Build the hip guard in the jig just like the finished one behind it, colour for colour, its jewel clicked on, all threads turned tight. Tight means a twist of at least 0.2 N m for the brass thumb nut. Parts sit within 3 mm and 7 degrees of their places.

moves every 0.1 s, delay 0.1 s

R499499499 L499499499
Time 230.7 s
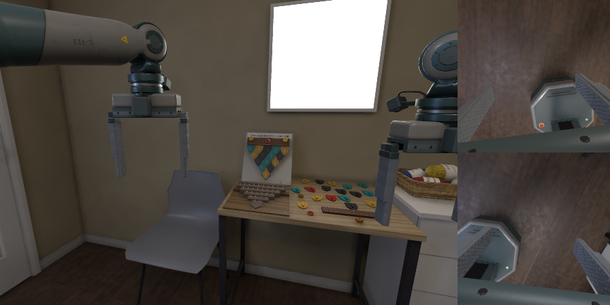C513 R585551337499600500600501501128e636503271 L458539364500600500600500501128e411489295 E500512

R499498499
R499496499e499497502 L499496499e501498502
R499492499e499493502 L499492499e501494502
R499487499e499488502 L499487499e501489502
R499483499e499484502 L499483498e501485502
R499479499e499480502 L499480498e501481502
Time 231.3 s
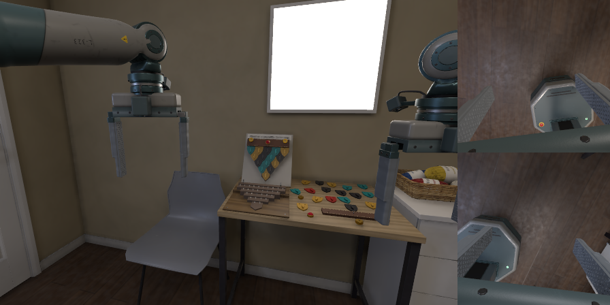C513 R585551337499600500600501501128e636503271 L458539364500600500600500501128e411489295 E500512

R499475499e499477502 L500476499e501478502
R499471499e499474502 L499472499e502475502
R500467499e498472502 L499468499e503474503
R500467499e498471502 L499467499e503474502
R499468498e498472502 L499468499e503474502
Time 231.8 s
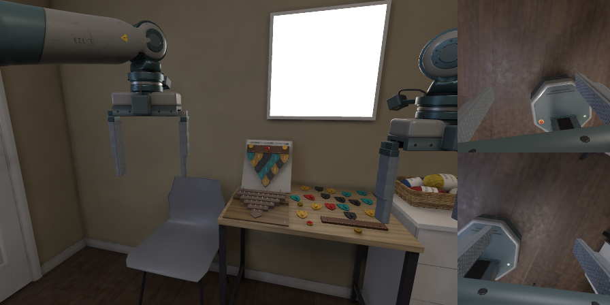C513 R585550337499600500600501501128e636503271 L458538364500600500600500501128e411490295 E500512

R499470498e498473502 L499470499e502474502
R499472499e499473502 L499472498e501475502
R499472499e499473502 L499473498e501475502
R499474499e499474502 L499474498e501475502
R499473499e499474502 L499473499e502475503
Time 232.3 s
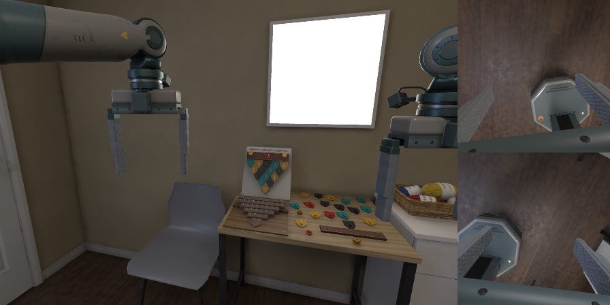C513 R585549337499600500600501501128e635503271 L458537364500600500600500501128e412489295 E500512

R499474499e499474502 L499473499e501475503
R499472499e499473502 L499472499e501475503
R499472498e499473502 L499473499e501474502
R499471498e499473502 L499472499e502474502
R499472498e499473502 L499472498e502474502
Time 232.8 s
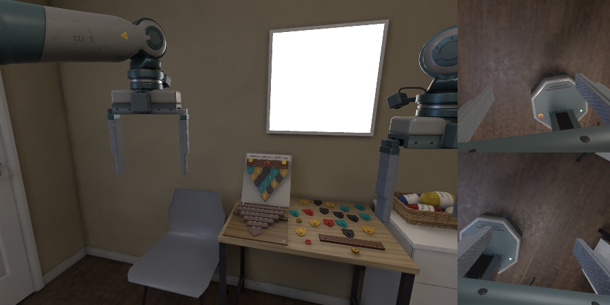C513 R585550337499600500600501501128e635503271 L458537364500600500600500501128e412490295 E500512

R499472499e499474503 L499473498e501475502
R499473499e499474503 L499473498e501475503
R499473499e499474503 L499474499e501475503
R499472499e499473502 L499472499e502475503
R499472499e499473502 L499472499e502475503
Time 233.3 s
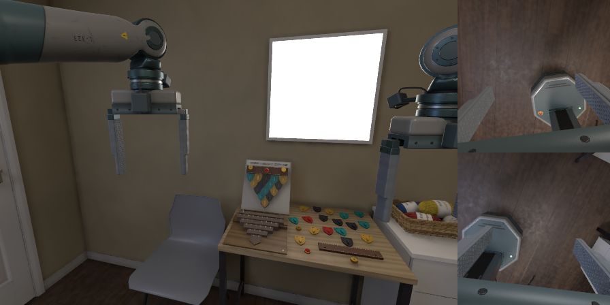C513 R585550337499600500600501501128e635503271 L458537364500600500600500501128e412490295 E500512

R499472499e499473502 L499472499e502475503
R499473498e499473502 L499473499e501475502
R499472498e499473502 L499472499e502474502
R499472499e499473502 L499473498e501474502
R499471499e499473503 L499472498e502474502
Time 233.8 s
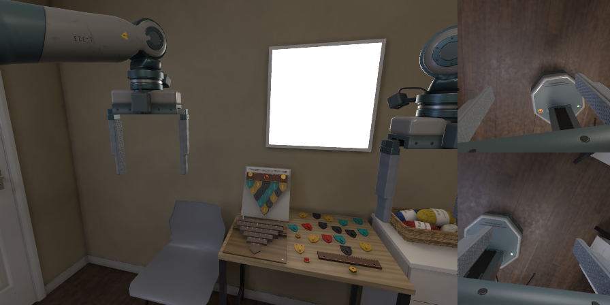C513 R585550337499600500600501501128e635503271 L458537364500600500600500501128e412490295 E500512

R499471499e499473503 L499472498e502475503
R499472499e499474503 L499472499e501475503
R499472499e499473502 L499473499e501475503
R499473498e499473502 L499473499e501474503
R499471498e499472502 L499472498e502474502
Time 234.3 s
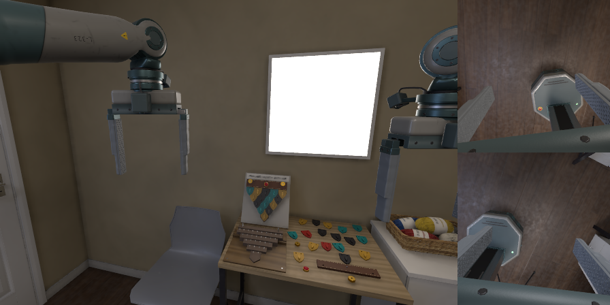C513 R585550337499600500600501501128e635503271 L458537364500600500600500501128e411490295 E500512

R499471498e499473502 L499471498e502474502
R499472499e499473503 L499472498e502474502
R499472499e499473503 L499472499e502474503
R499472499e499472503 L499472499e501474503
R499470499e499472502 L499471499e502474503
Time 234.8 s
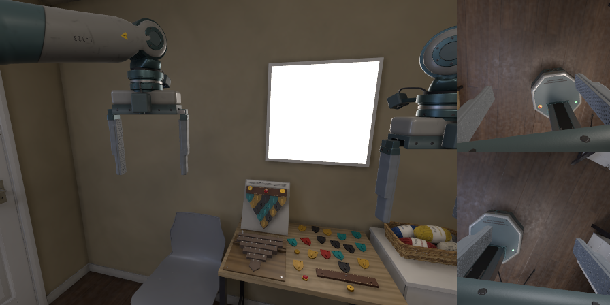C513 R585550337499600500600501501128e635503271 L458537364500600500600500501128e411490295 E500512

R499471498e498472502 L499471498e502474503
R499472498e499473502 L499473498e501475502
R499476498e500474503 L499476498e500475503
R499480499e500477503 L499480498e499477503
R499485499e500482503 L498485499e500483503
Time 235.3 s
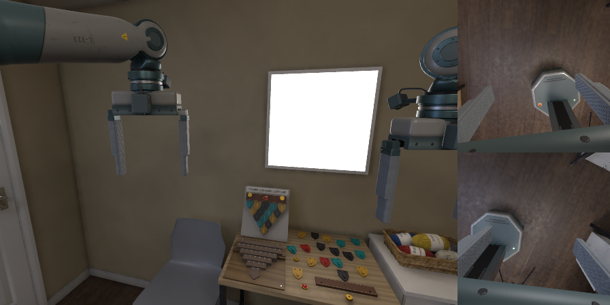C513 R585550337499600500600501501128e636503271 L458538364500600500600500501128e411490295 E500512

R499489499e499489503 L499490499e501490503
L499494499
hold
hold
hold
hold
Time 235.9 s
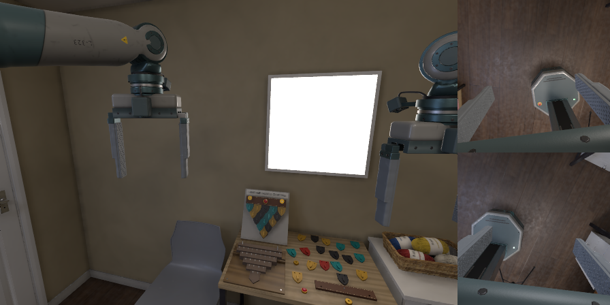C513 R585551337499600500600501501128e636503271 L458539364500600500600500501128e411489295 E500512

B502499500
B506498500
B510497500
B515496500
B520494500
B524492500
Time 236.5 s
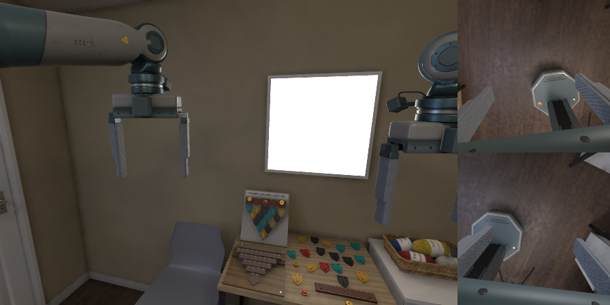C512 R585551337499600500600501501128e636503272 L458539364500600500600500501128e411489296 E500511

B528491500
B532490500
B536489501
B539488501
B542486500
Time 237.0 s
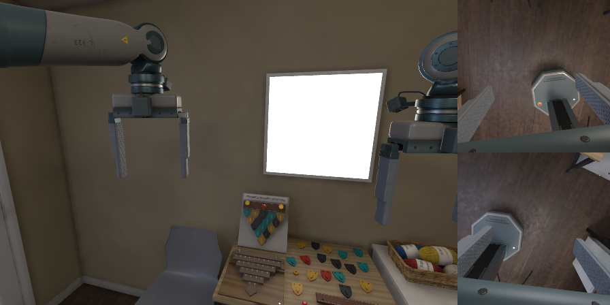C512 R585551337499600500600501501128e636503271 L458539364500600500600500501128e411489295 E500512

B545485500
B548485500
B551484500
B553483500
B555483501
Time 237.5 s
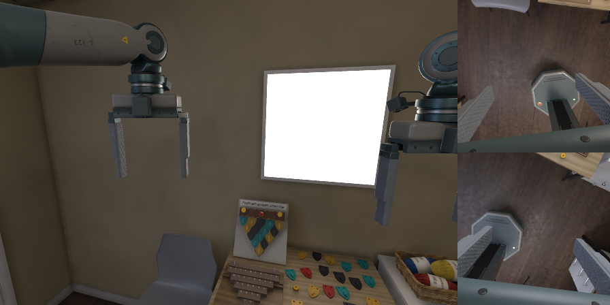C512 R585551337499600500600501501128e636503271 L458539364500600500600500501128e411489295 E500512

B556483501
B557482501
B558481500
B559481500
B559482500
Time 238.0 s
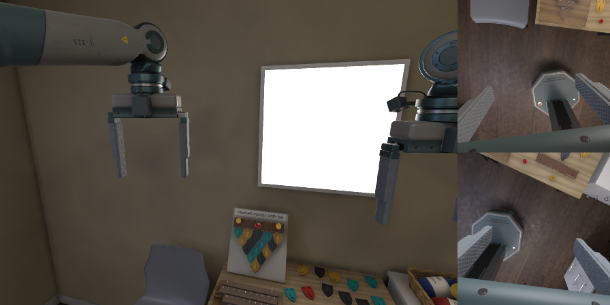C513 R585551337499600500600501501128e636503271 L458539364500600500600500501128e411489295 E500512

B558482501
B557482501
B557482500
B555483500
B553483500
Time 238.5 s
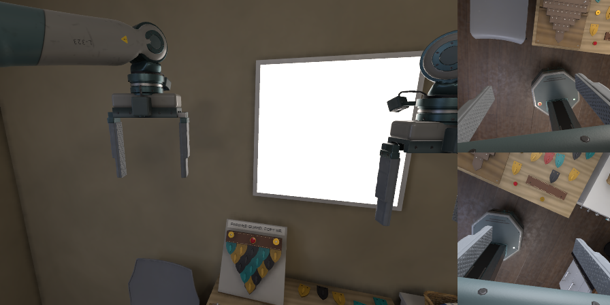C513 R585551337499600500600501501128e636503270 L458539364500600500600500501128e411489294 E500512

B551484500
B549484500
B546485501
B544486501
B540488500
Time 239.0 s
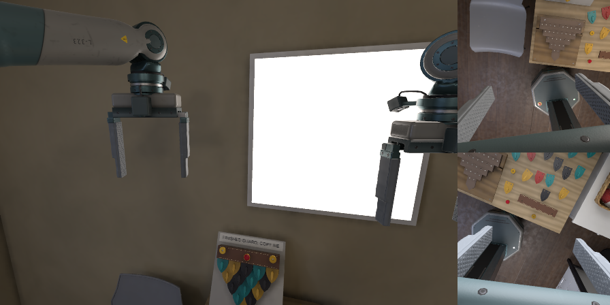C513 R585551337499600500600501501128e636503270 L458539364500600500600500501128e411489294 E500512

B536489500
B533490500
B529490500
B525492500
B520494501
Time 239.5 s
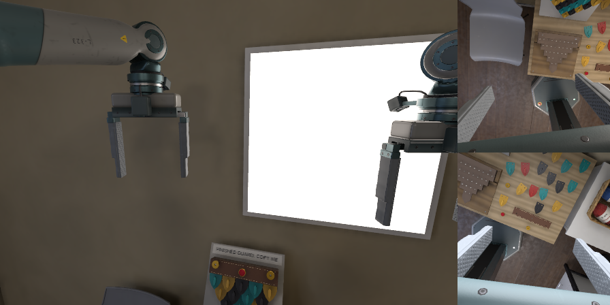C513 R585551336499600500600501501128e636503270 L458539364500600500600500501128e411488294 E500512

B516495500
B511496500
B507498500
hold
hold
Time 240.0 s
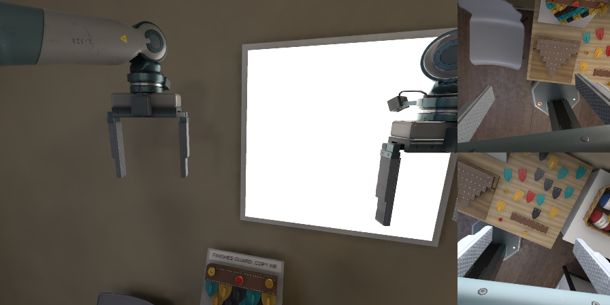C513 R585551336499600500600501501128e636503270 L458539364500600500600500501128e410488294 E500512

hold
E494510
E480535
E462568
E445598
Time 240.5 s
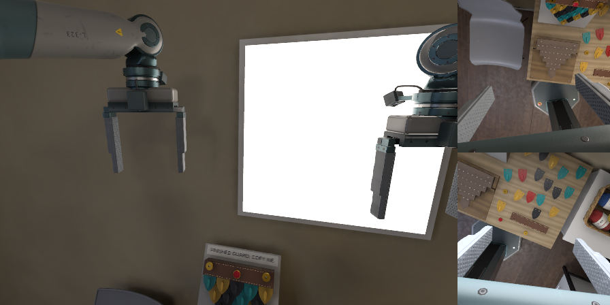C517 R580549340499600500600501505128e634501277 L452537362500600500600500505128e408487291 E498516

E436614
E437611
E450589
E469555
hold
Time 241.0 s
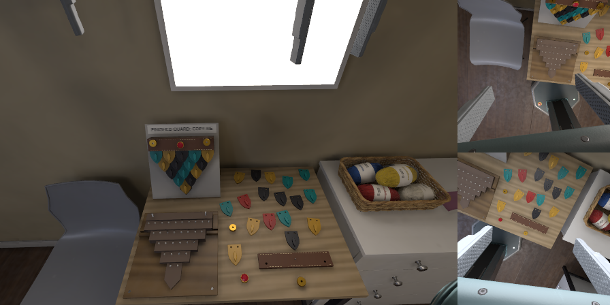C546 R545537360499600500594501533128e614489314 L416525345500600500594500533128e393475264 E481545

hold
hold
hold
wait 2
R496510495500500500496
R493522492500501500488
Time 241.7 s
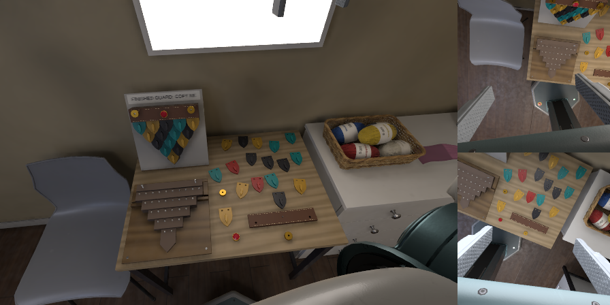C551 R538535363499600500593501538128e609487321 L410523342500600500593500538128e392473260 E479550

R488539488500502500500
R484550486500503500492
R481558483500503500500e500523520
R481562482500503500492e499527523
R481563481500503500500
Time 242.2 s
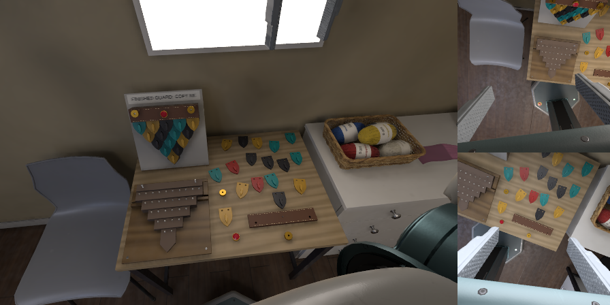C551 R533551359500600500594500535108e610492325 L410523342500600500593500538128e392473260 E479550

R481563481500503501492
R480562481500503501500e488516520
R480562481500503501492e484514520
R480562481500503500500e479513522
R480563481500503501492
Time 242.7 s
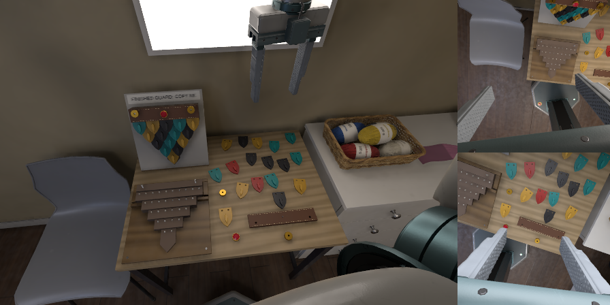C551 R525578352500600500595500531084e607500333 L410523341500600500593500538128e392473259 E479550

R480563481500503501500e478527528
R480563482500503501492e476532530
R481563482500503501500e472531529
R481563482500503501492
R480563481501503501500
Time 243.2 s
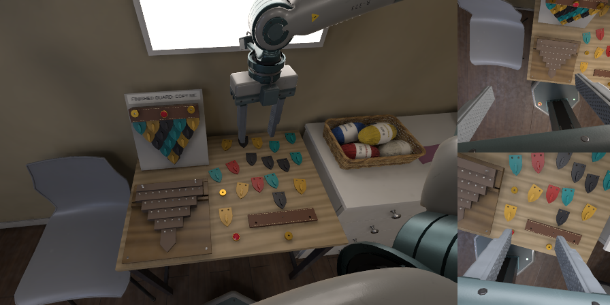C551 R517605345500600500597500526068e597510344 L410523342500600500593500538128e392473259 E479550

R480563481501503500492e467544529
R480562481500503500500
R480563481500503501492
R481563482500503501500
R481563482500503501491
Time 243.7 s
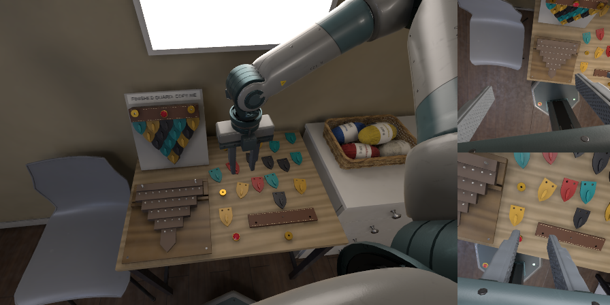C551 R509631338501600500598499522044e583526355 L410523341500600500593500538128e392473259 E479550

R481563482500503501500e462548515
R481563482501503501493
R483564483501503501500e470560508 Le500502504
R485565485501503500500e478570503
R488565488e484566500
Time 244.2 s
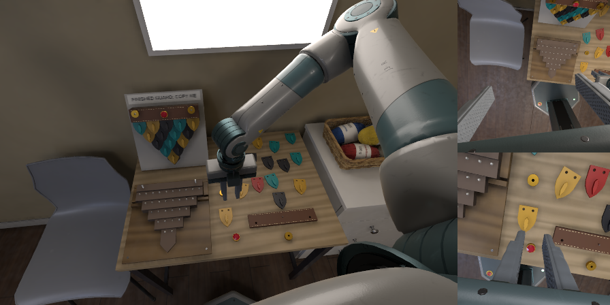C551 R502659331500600500598500517028e567547361 L410523341500600500593500538128e392473259 E479550

R491563491e485558497
R494554494e488545496
R497542496e493533496
R499525498e497520497
Re499510498
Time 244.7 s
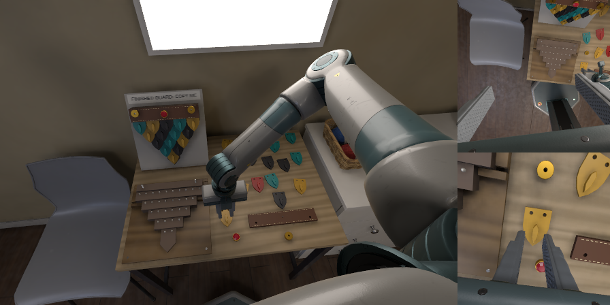C551 R498683328501600500599499516028e561570360 L410523341500600500593500538128e392473259 E479550

R501503499500500501500
hold
hold
hold
hold
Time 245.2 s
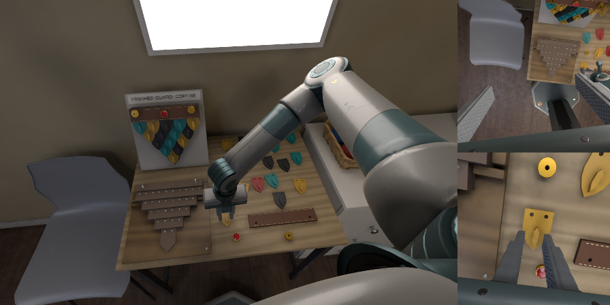C551 R498686328500600500599500516028e561573360 L410523341500600500593500538128e392473259 E479550

hold
R500498499
hold
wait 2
R502504500500501500500
R503509501500502500500
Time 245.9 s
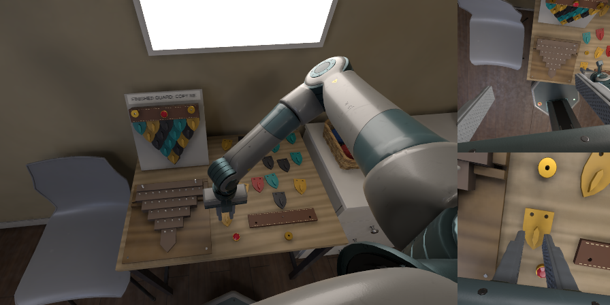C551 R498686328500600500599500515028e561573360 L410523341500600500593500538128e392473259 E479550

R503513501
R502513501
R501509499
hold
hold
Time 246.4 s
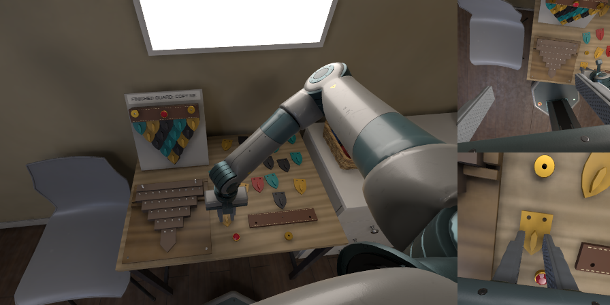C551 R499691328500600500599500514028e562576359 L410523341500600500593500538128e392473259 E479550

hold
R500499500501500500472
hold
hold
hold
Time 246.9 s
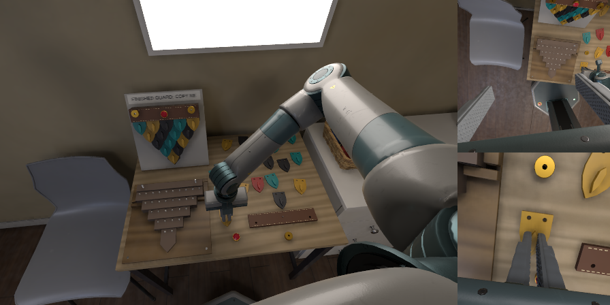C551 R499691328500600500599500514009e562576359 L410523341500600500593500538128e392473259 E479550

R500498498
R497488497
R490478495
R473473488e473486504
R456476480e453491502
R441483474e437500498
R435489471500501500500e432504494
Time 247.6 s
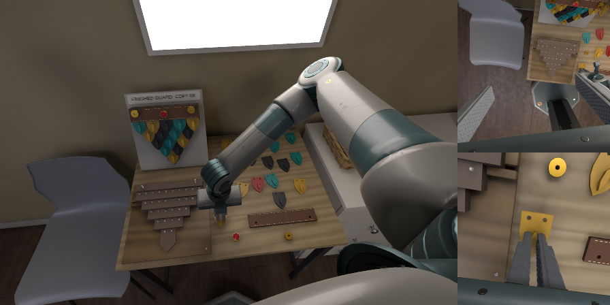C551 R491684325500600501599500514009e554572360 L410523341500600500593500538128e391473259 E479550

R433494470
R433496470
R433497470
R436499471500501501500
R448505476
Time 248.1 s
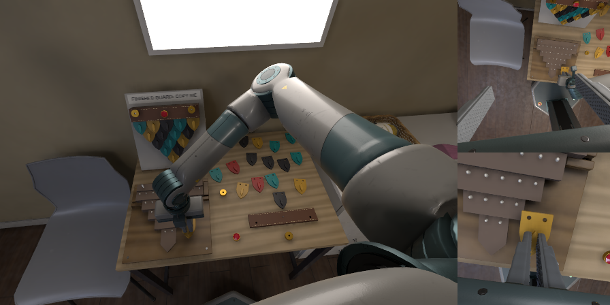C551 R464681313501600500599499513009e527575355 L410523341500600500593500538128e392473259 E479550

R463510483
R479509491
hold
R498501498
hold
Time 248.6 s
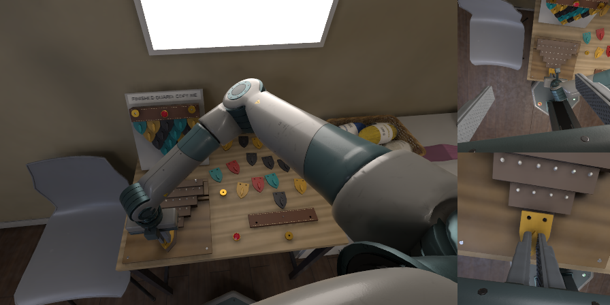C551 R449684307500600500599500512009e513580349 L410523341500600500593500538128e392473259 E479550

hold
hold
hold
hold
R502499500
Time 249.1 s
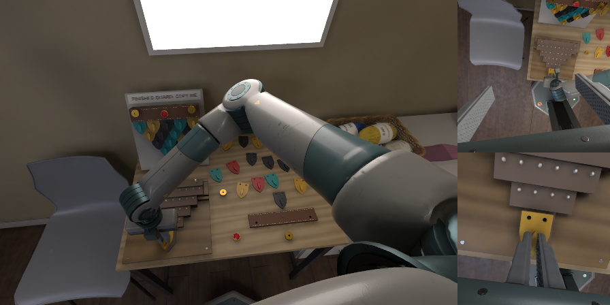C551 R449684307500600500599500512009e513580349 L410523341500600500593500538128e392473259 E479550

hold
hold
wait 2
R503502500
R504504500500499500500
R504505500
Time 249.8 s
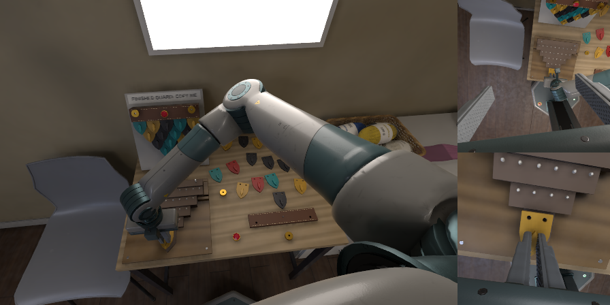C551 R449684307500600500599500512009e513580349 L410523341500600500593500538128e392473259 E479550

R503505500
R502506499
R502507499
R501505499
hold
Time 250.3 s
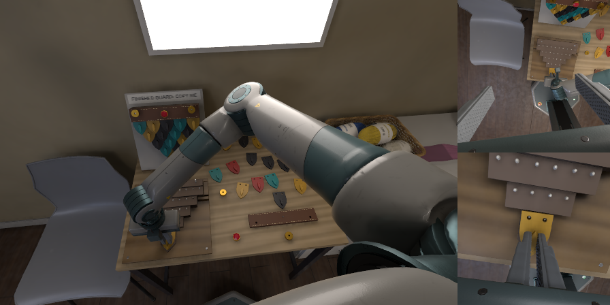C551 R450687307500600500599500513009e514582348 L410523341500600500593500538128e392473259 E479550

hold
R501500499500500500519
hold
hold
hold
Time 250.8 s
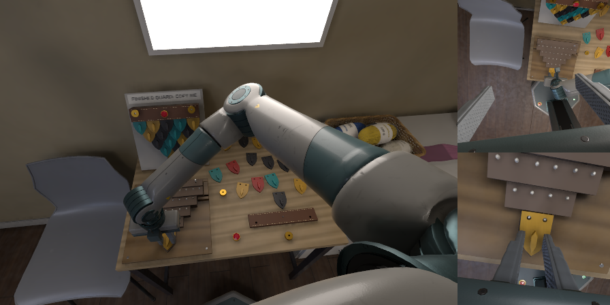C551 R450687307500600500599500513028e513582348 L410523341500600500593500538128e392473259 E479550

R501498499
R501489500
R503479504
R511471517500499500500
R520471532500497500500
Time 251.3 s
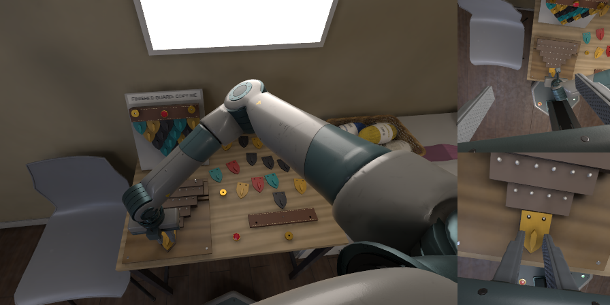C551 R450683308500600500599500513028e514581349 L410523341500600500593500538128e392473259 E479550

R528478545500494500500
R533487552500492500500e543476519
R535494555500491500500e544481516
R535497557500492500500e545482514
R535499557500492500500
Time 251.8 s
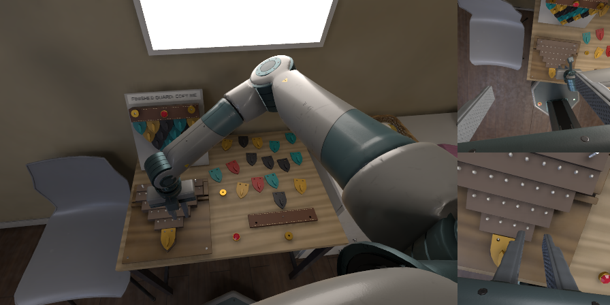C551 R463677329500600500597500523028e532569358 L410523341500600500593500538128e392473259 E479550

R534499557500492500500
R535499557500492499500
R535499557500492500500
R535499557500492500500
R534502556500491500500
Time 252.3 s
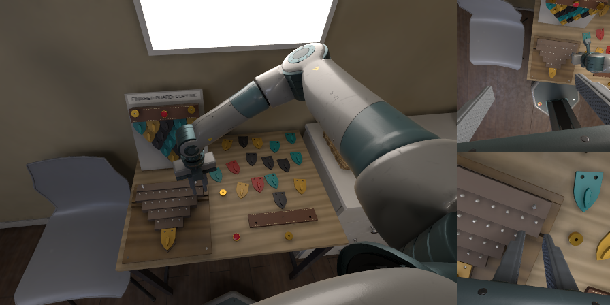C551 R475677351500600500594500533028e546565360 L410523341500600500593500538128e392473259 E479550

R533508554501492500500
R530516550501493500500
R523522536
R513524522
R506517509
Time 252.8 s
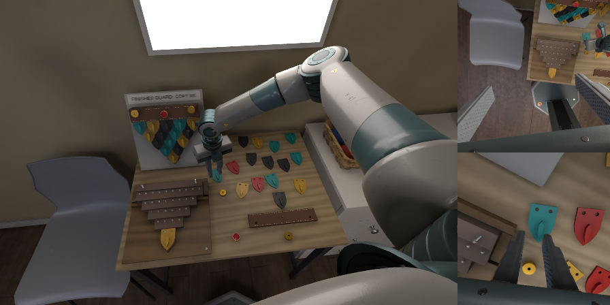C551 R487682372500600500591500542028e557567361 L410523341500600500593500538128e392473259 E479550

hold
R500502500
hold
hold
hold
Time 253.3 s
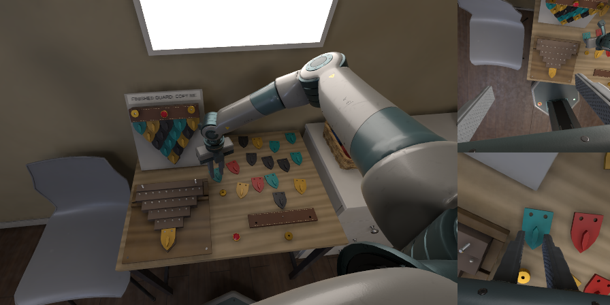C551 R488686373500600500591500542028e557570360 L410523341500600500593500538128e392473259 E479550

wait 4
R501505499
R502510500
R502511500
R502508500
hold
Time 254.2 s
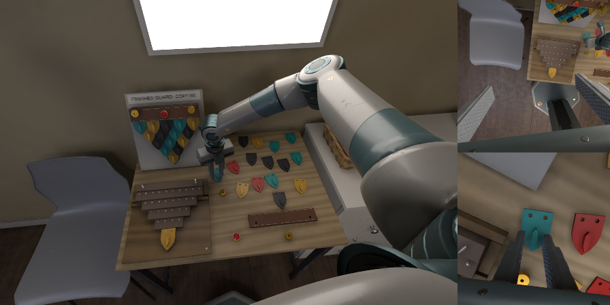C551 R488689373500600500591500542028e557572360 L410523341500600500593500538128e392473259 E479550

hold
hold
R500499499500499500472
hold
hold
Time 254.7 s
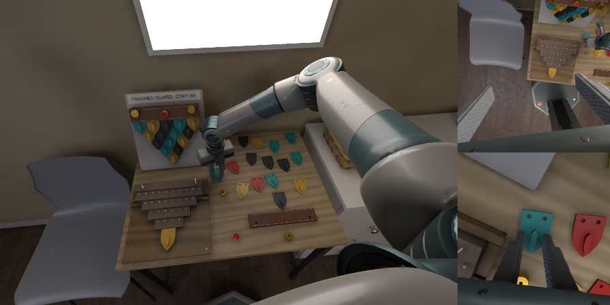C551 R488690373500600500590500543027e557573360 L410523341500600500593500538128e392473259 E479550

hold
R500492498
R500481498e499486503
R496465494e501476504
R491452487
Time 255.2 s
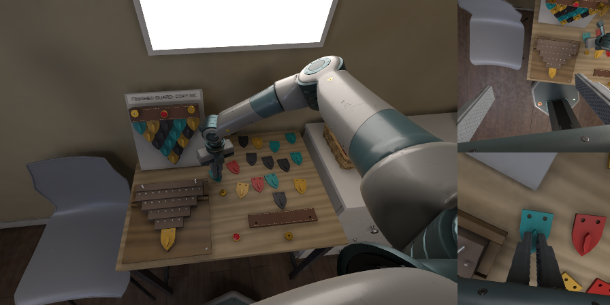C551 R488688373500600500590500543009e557571360 L410523341500600500593500538128e392473259 E479550

R482450474500503499500
R471459462500506499500
R463474451500509499500
R458487446499509500500
R456495444499509500500
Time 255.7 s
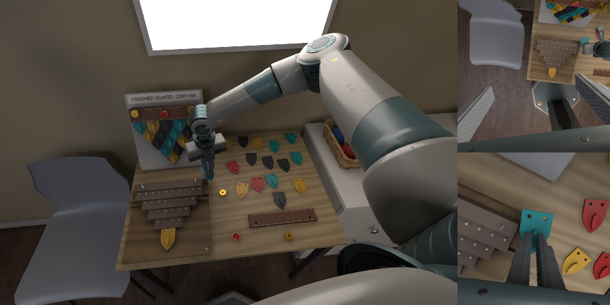C551 R478671360500600501593499537009e550560361 L410523341500600500593500538128e392473259 E479550

R456498444500509500500e453505495
R456499443500509501500e448507492
R456499442500509501500
R456499442500509501500
R456501442500509501500
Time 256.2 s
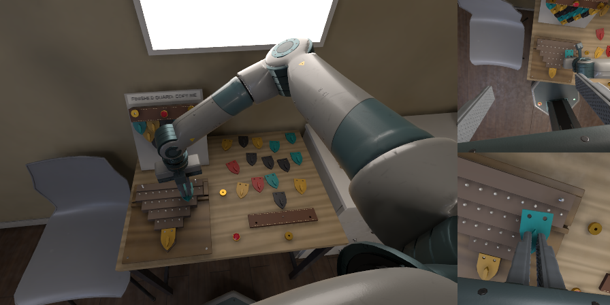C551 R462670339500600500597500525009e534562359 L410523341500600500593500538128e392473259 E479550

R458508445500509501500
R461518449500508500500
R469527459499506500500
R480531473
R491527487500501501500
